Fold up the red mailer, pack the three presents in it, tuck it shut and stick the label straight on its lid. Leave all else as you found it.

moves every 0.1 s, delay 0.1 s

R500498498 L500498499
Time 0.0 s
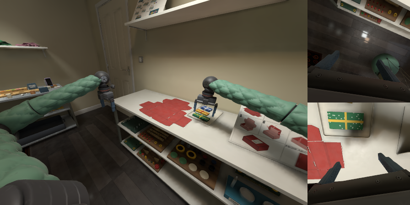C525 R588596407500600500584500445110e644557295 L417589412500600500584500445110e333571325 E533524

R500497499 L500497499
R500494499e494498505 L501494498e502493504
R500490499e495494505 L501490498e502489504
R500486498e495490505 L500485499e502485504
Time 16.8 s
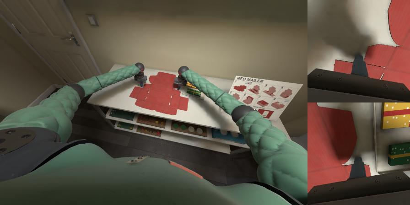C555 R560690420500600500596500472000e624624312 L469690432500600500596500472000e379615345 E512554

R487499467500496500500 L494500467499497500500
R488499471500497500500 L491500467499497500500e487501490
R492499478500497500500 L491500469499497500500
R496499488 L491500472499497500500
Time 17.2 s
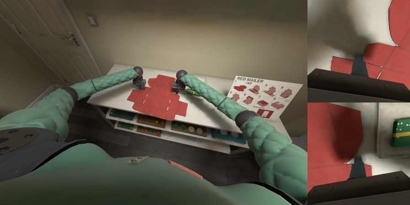C555 R555690408501600501597500477000e628628306 L466690420500600501597500475000e371616340 E512554

R499499496 L494500474499498500500
R501499500499500501500 L495500478499498500500
R501496500 L496497484
R502481501 L494484498
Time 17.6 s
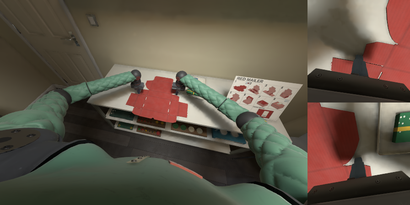C555 R554690407500600500598500479000e629628305 L464690410501600501598500478000e364615334 E512554

R502466500501498499510 L493468513499500499513
R494469486505489496509e509487504 L495461525497500491500
R484482469508480493509e513491497 L497462531496500482529
R479491460510475491500e513495494 L497463535495499477500
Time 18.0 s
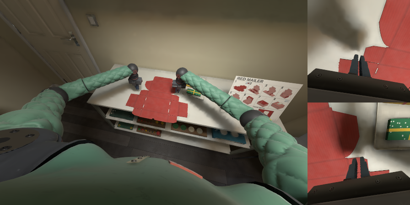C555 R552680403504600505599497489008e632624305 L461678417509600498597490478016e361611335 E512554

R477492459510474491514 L497464537494500474517
R477493459509474491500 L497466539494500473500
R476494460509474492508 L498466538495500474516
R476494459510474492500 L497465538495500474500
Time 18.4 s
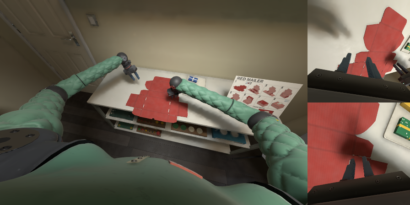C555 R542676386512597523595482526029e639622302 L460663434546588489586453481054e361610335 E512554

R475493457510474491507e505494500 L497466536495500475500
R476492459509475491500e503492503 L499479520497499485500
R475492458510474491508e502494503 L500491506499499494500
R474492457510474491500e500495504
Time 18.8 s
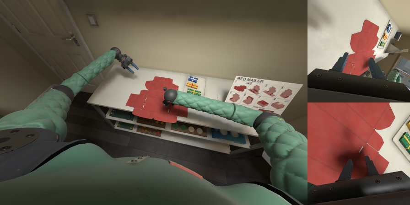C555 R531674368512590542575464556044e642620300 L458653446569571485569429485060e367613338 E512554

R473493457510473491507e498496505 L501498498
R473492458510474491500e497495507 L501498499
R473493458510474491508e495496509
R474493459509474492500e494496509
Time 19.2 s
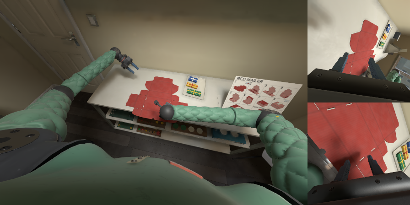C555 R520671351503581559543446572059e642618302 L458653446569570485569429485060e367613339 E512554

R475493460508476492500e493496511
R485495475505486495500e494496508
R495498491502495499500
hold
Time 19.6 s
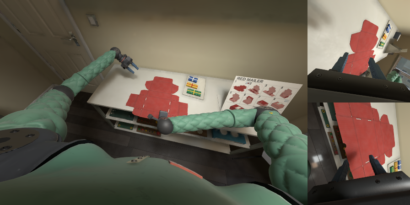C555 R511669338493575566516436575060e640617306 L459653446569570485569429485060e367613339 E512554

hold
hold
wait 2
R499498499 L500497498
hold
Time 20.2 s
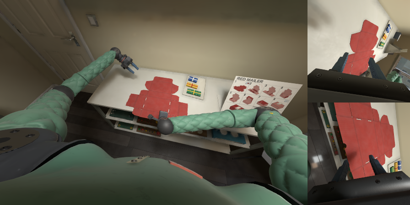C555 R511669338493575566516436575060e640617306 L459653446569571485569429485060e367613339 E512554

L500498499
hold
hold
R500511494510498500492 L509504498498500493497
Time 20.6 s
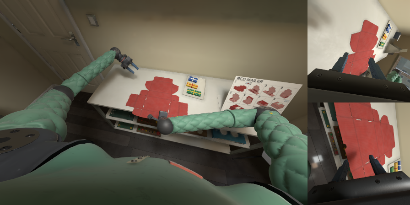C555 R511669338493575566516436575060e640617306 L458653446569570485569429485060e367613339 E512554

R498523490520495500484 L518511496495501486495
R497527488524494500500e499521485 L522516495493501484500
R497525490525493500494e497518487 L522514496493500484497
R497522494524493499500e496515490 L521514497493500484500
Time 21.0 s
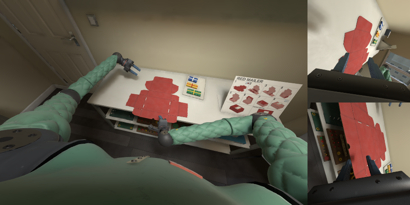C555 R510678335488554583512417555038e639623301 L465658445581555479554416491052e373620338 E512554

R498520497523494498496e493513494 L520514497493500484500
R498517502521494498500e492510499 L520514496493500484500
R498514507519495498500e492507502 L519513496494501485500e534518506
R500508515512497498500e494501505 L512506498497500490500e524508507
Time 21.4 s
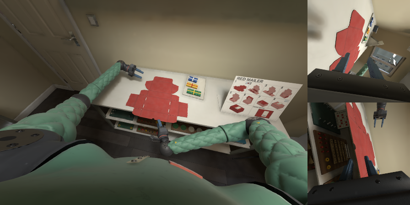C555 R509687335480525595505404526034e636629298 L474665444592531474532405500052e384630338 E512554

R501505521505499499496e496495508 L504501498499500497497e513502506
R501503523503500500500e497494509
R501502523502500500487e497494509 L501498498500500500500
R501499514
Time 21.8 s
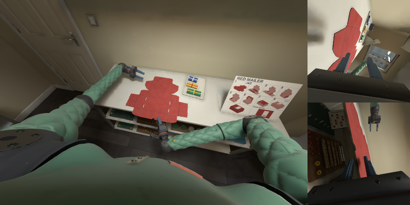C555 R508690344479516596504402517020e634629300 L475666444593525473527404502049e388633338 E512554

R501496504500500500491 L501498499
R501494499
R500494499500500500495
hold
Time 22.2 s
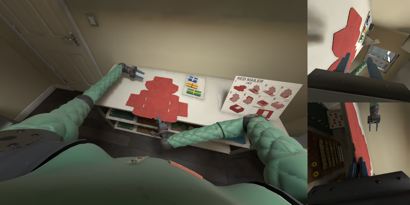C555 R509688346479515597504401517003e634628301 L475666444593525473527404502049e388633338 E512554

hold
hold
R502492499500500504500
R503484499501500507500
R504481498502500509500e508494499
